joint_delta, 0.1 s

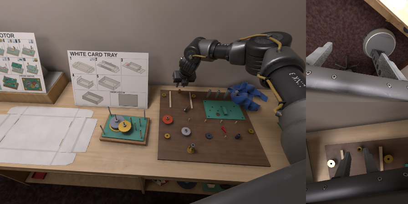R joints 89 34 -110 70 -56 -10 -40, 693 -361 83, 36 -8 -93, -24 -97 -1, 29. L joints 3 123 4 139 -68 26 145, 295 458 312, 0 0 -100, 0 -100 0, 110. Torso joints 759. Base. Head -17 48. Camera 126 -23 653, 64 -19 -75, -29 -96 0

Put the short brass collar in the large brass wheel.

R481496498479517493500500 L501500499500500500500500 B500500500 E500500
